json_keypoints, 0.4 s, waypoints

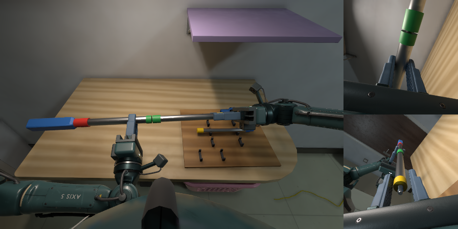R 430 -154 183, 1 100 -3, 73 -3 -68, 31. L 429 95 177, 99 1 17, 17 -2 -99, 21. Base. Head -3 46. Camera 110 -4 527, 70 -4 -72, -5 -100 0
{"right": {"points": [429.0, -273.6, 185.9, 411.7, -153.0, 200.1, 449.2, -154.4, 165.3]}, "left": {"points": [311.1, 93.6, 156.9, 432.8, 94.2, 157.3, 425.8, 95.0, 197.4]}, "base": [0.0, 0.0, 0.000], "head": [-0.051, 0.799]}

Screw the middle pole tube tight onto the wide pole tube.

{"right": {"points": [428.0, -273.8, 186.4, 404.6, -153.6, 178.2, 454.9, -154.1, 187.3]}, "left": {"points": [311.4, 93.5, 157.0, 431.4, 94.3, 167.6, 427.8, 94.7, 187.7]}, "base": [0.0, -0.1, 0.000]}
